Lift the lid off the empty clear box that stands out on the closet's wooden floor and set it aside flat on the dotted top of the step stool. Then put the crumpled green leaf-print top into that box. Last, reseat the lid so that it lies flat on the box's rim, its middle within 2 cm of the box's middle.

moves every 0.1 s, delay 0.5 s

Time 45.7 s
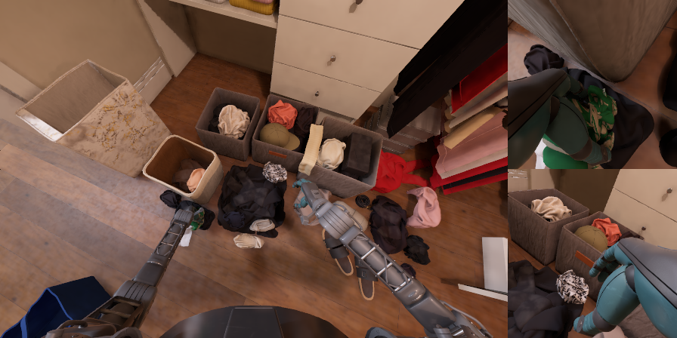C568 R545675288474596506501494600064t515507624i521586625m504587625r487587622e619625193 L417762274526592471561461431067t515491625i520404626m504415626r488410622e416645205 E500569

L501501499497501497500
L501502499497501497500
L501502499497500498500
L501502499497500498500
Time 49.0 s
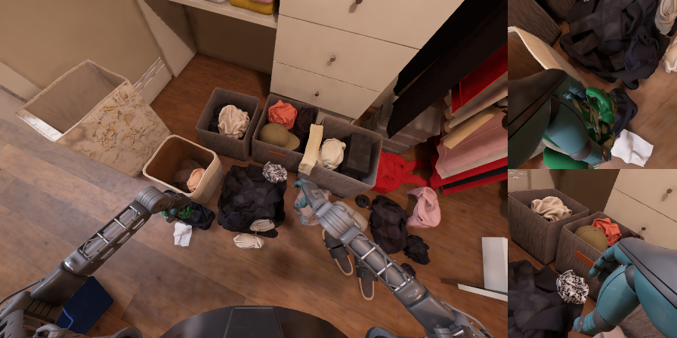C568 R545675288474596506500494600064t515507624i521586625m504587625r487587622e619625193 L416693273463585463442447438068t515491625i521404626m504414627r488410622e371612206 E500569

L500498500
L500500500
hold
hold
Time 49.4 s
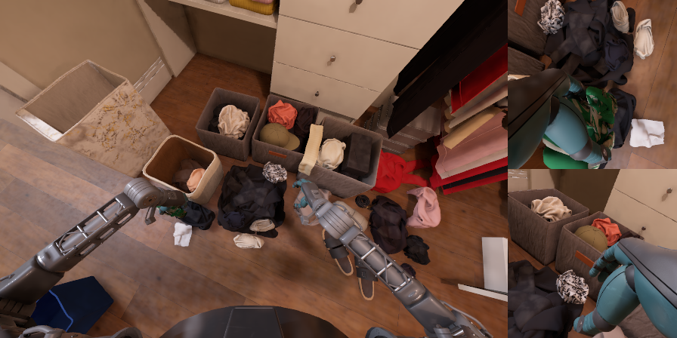C568 R545675288474596506500494600064t515507624i521586625m504587625r487587622e619625193 L414682274452585477424447462068t515491625i521404626m504414627r488410622e367605209 E500569

B499500503
B499500508
Lt501475497m501504500 B498501515
B497502521
B496502527
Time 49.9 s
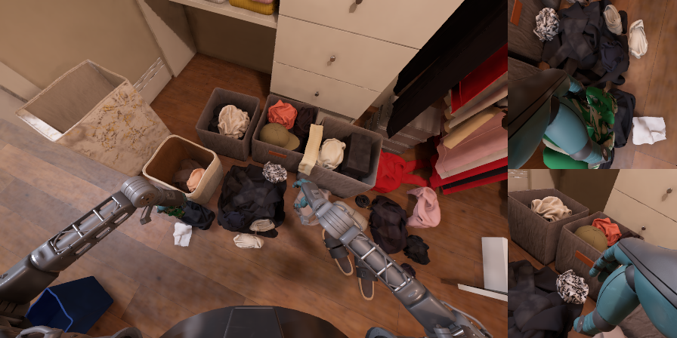C568 R545675288474596506500494600064t515507624i521586625m504587625r487587622e619625193 L413680275451585479422447466068t515491625i521404626m504414627r488410622e366604209 E500569

B495502533
B494503538
B493504544
B492505549
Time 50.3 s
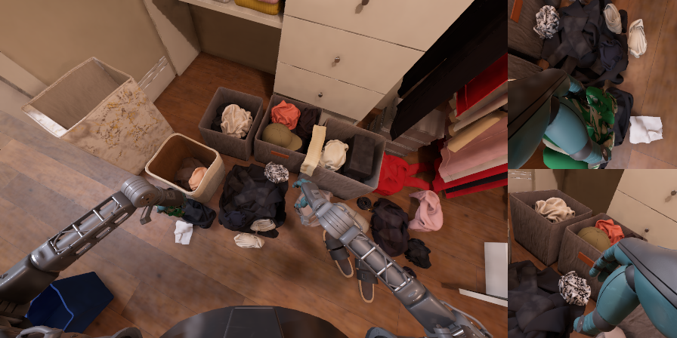C568 R545675288474596506500494600064t515507624i521586625m504587625r487587622e618625193 L413680275451585479422447466067t515491625i521404626m504415627r488410622e366604209 E500569

B491506555
B490506559
B489507564
B488509568
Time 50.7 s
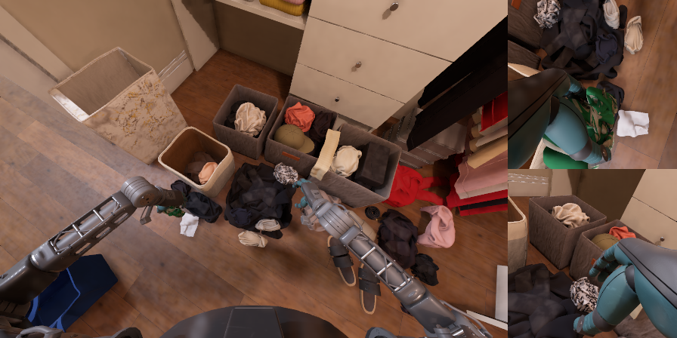C568 R545675288474596506500494600064t515507624i521586625m504587625r487587622e619625192 L413680275451585479422447466067t515491625i521404626m504415626r488410622e367604212 E500569

B488511572
B488513576
B487514579
B487515582
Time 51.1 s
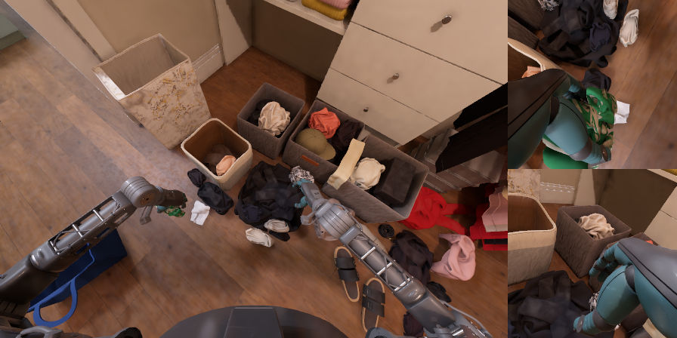C568 R545675288474596506500494600064t515507624i521586625m504587625r487587622e619625193 L413680275451585479422447466067t515491625i521404626m504415626r488410622e366604209 E500569

B488517584
B488519586
B488520587
B490521588
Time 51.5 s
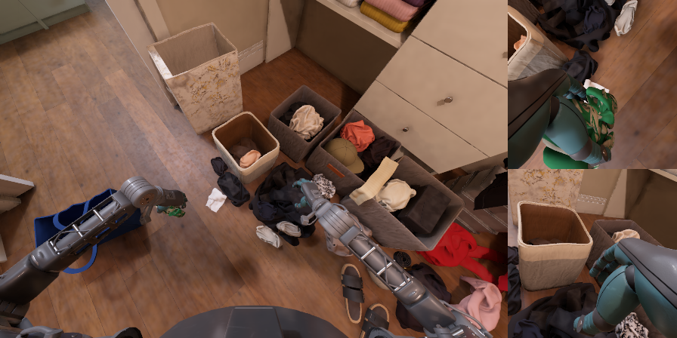C568 R545675289474596506501494600064t515507624i521586625m504587625r487587622e619625193 L413680275451585479422447466067t515491625i521404626m504415626r488410622e366604209 E500569

B492522589
B493523590
B494523590
B495523589
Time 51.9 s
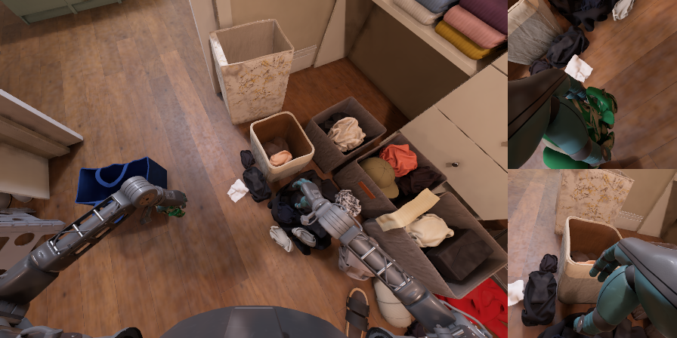C568 R545675289475596506501494600064t515507624i521586625m504587625r487587622e618625193 L413680275451585479422447466067t515491625i521404626m504415626r488410622e366604209 E500569

B497523588
B499522586
B500521584
B501520582
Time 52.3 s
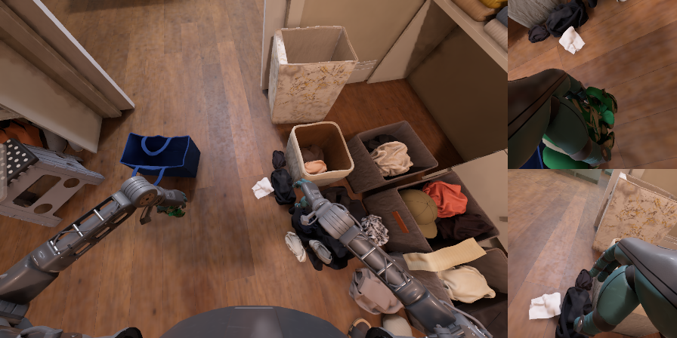C568 R545675289474596506501494600064t515507624i521586625m504587625r487587622e618625193 L413680275451585479422447466067t515491625i521404626m504415626r488410622e366604209 E500569

B503519580
B504518577
B504516573
B504515569
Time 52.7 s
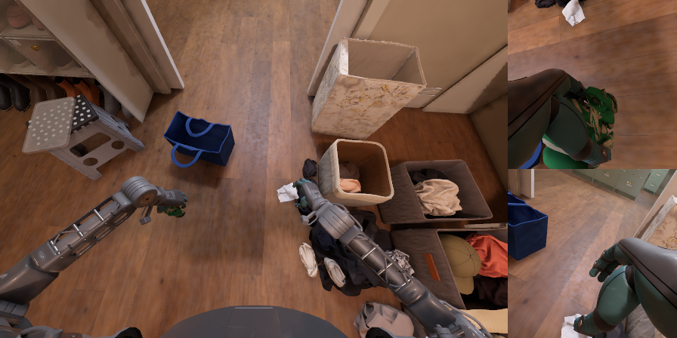C568 R544675288474596506501494600064t515507624i521586625m504587625r487587622e619625193 L413680275451585479422447466067t515491625i521404626m504415626r488410622e366604209 E500569

B505513564
B505511560
B505510556
B504509551
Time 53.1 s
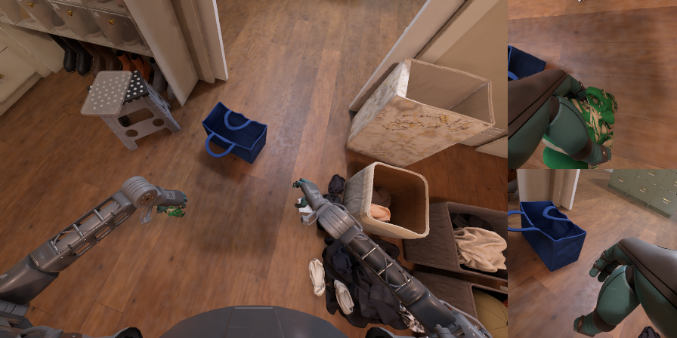C568 R545675288474596506501494600064t515507624i521586625m504587625r487587622e619625190 L413680275451585479422447466067t515491625i521404626m504415626r488410622e368604212 E500569

B504507545
B504506539
B504505534
B503504528
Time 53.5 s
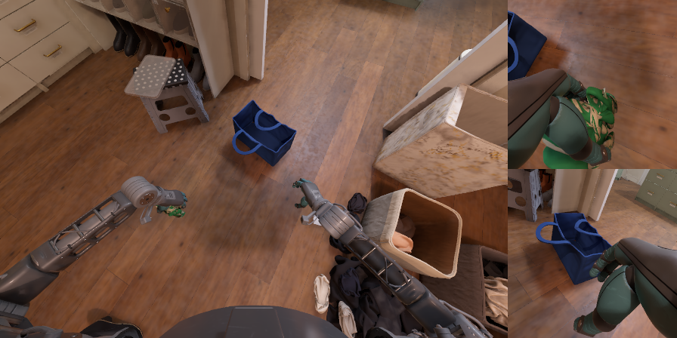C568 R545675288474596506501494600064t515507624i521586625m504587625r487587622e619625193 L413680275451585479422447466067t515491625i521404626m504415626r488410622e366604209 E500569

B502503522
B501502516
B501501510
hold
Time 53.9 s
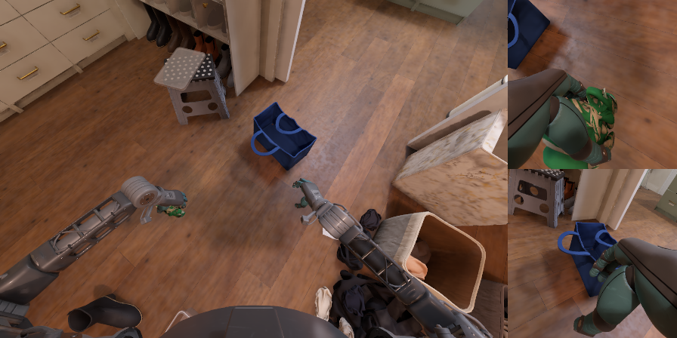C569 R545675288474596506501494600064t515507624i521586625m504587625r487587622e619625193 L413680275451585479422447466067t515491625i521404626m504415626r488410622e366604209 E500569

B501501504
B501501509
B501502515
B502503521
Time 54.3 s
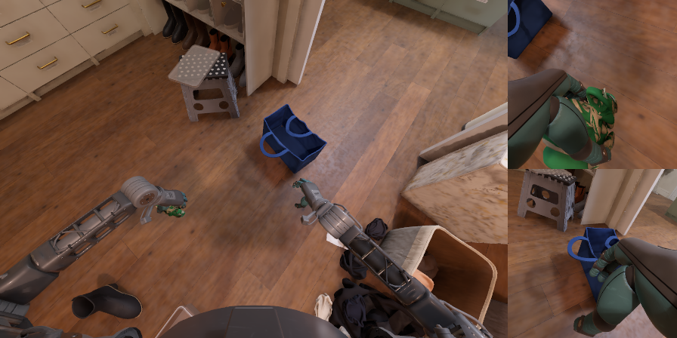C569 R544675288474596506501494600064t515507624i521586625m504587625r487587622e619625193 L413680275451585479422447466067t515491625i521404626m504415626r488410622e366604209 E500569

B504503527
B504504534
B504505539
B506506545
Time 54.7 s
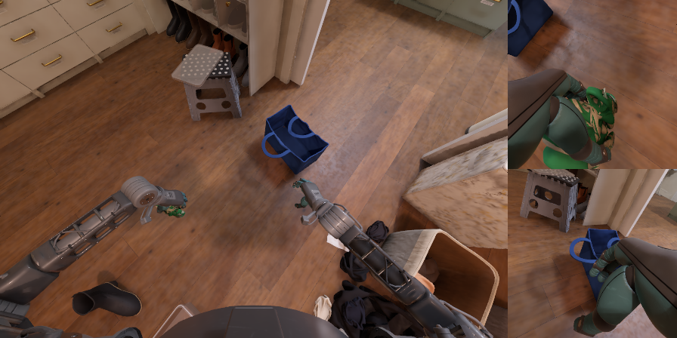C568 R545675288474596506500494600064t515507624i521586625m504587625r487587622e618625193 L413680275451585479422447466067t515491625i521404626m504415626r488410622e366604209 E500569

B508507550
B509508555
B510508559
B511508564
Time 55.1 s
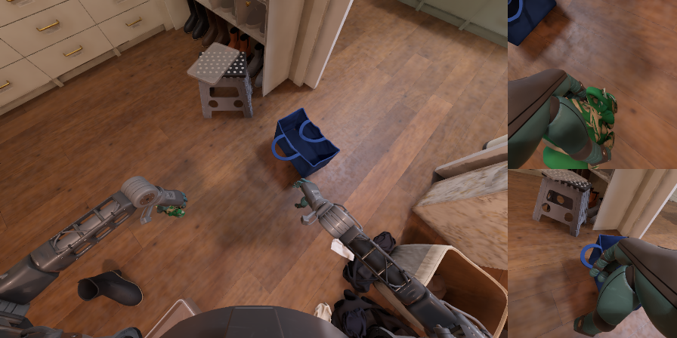C568 R545675289474596506501494600064t515507624i521586625m504587625r487587622e618625193 L413680275451585479422447466067t515491625i521404626m504415626r488410622e366604209 E500569

Lt503475497m500503500 B512508568
B514509572
B516509576
B518508579
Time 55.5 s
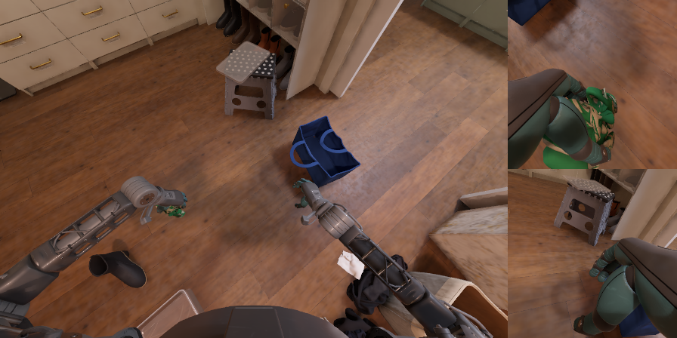C568 R545675288474596506500494600064t515507624i521586625m504587625r487587622e619625193 L413680275451585479422447466067t515491625i521404626m504415626r488410622e366604209 E500569

B519507582
B520507584
B522506586
B523505587
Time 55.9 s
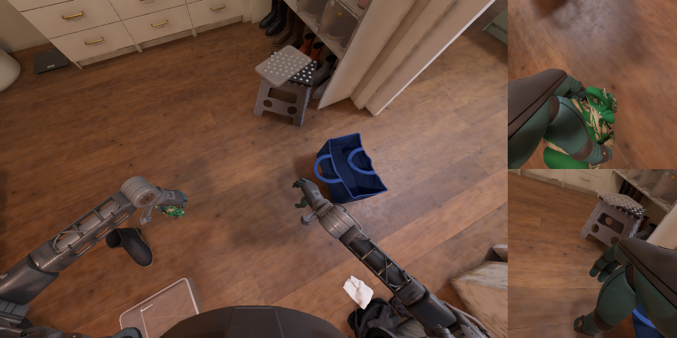C569 R545675288475596506500494600064t515507624i521586625m504587625r487587622e619625189 L413680274451585479422447466067t516491625i521404626m504415626r488410622e367604212 E500569

B524504588
Lt501475497 B524502589
B525500590
B524499590
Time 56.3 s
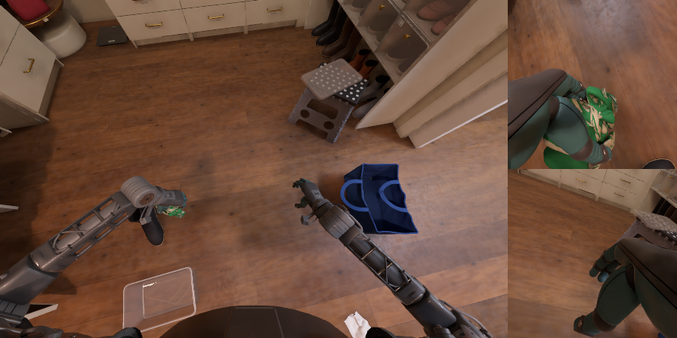C569 R545675288474596506501494600064t515507624i521586625m504587625r487587622e618625193 L413680275451585479422447466067t516491625i521404626m504415626r488410622e366604209 E500569

B524497589
B523496587
B522495586
B521493584
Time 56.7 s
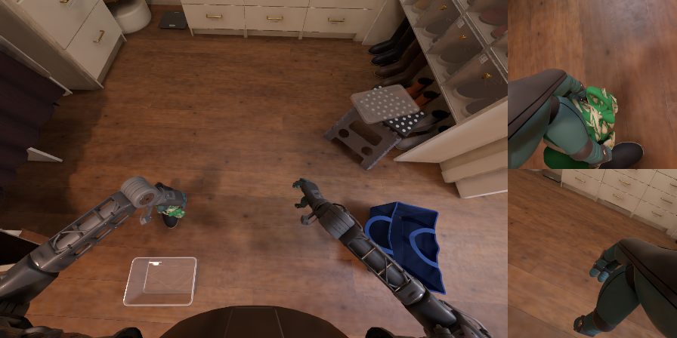C568 R545675288474596506501494600064t515507624i521586625m504587625r487587622e619625193 L413680275451585479422447466067t516491625i521404626m504415626r488410622e366604209 E500569

B519492582
B518492579
Lt500475497 B516491576
B515491573
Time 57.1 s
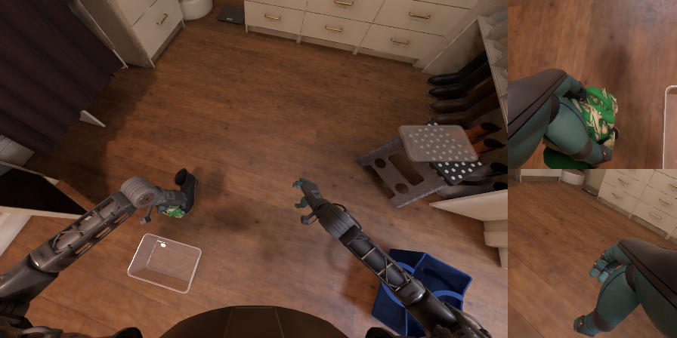C568 R545675288474596506500494600064t515507624i521586625m504587625r487587622e618625188 L413680275451585479422447466067t516491625i521404626m504415626r488410622e366604212 E500569

B513491569
B511491564
B509492560
B508493555
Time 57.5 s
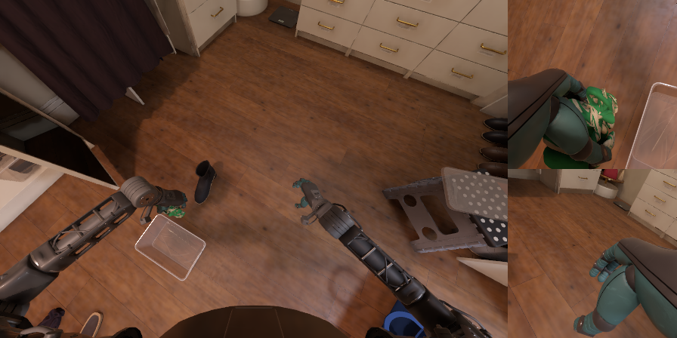C568 R545675288474596506501494600064t515507624i521586625m504587625r487587622e619625193 L413680275451585479422447466067t516491625i521404626m504415626r488410622e366604209 E500569

B507493550
B506494545
B505494540
B504495534
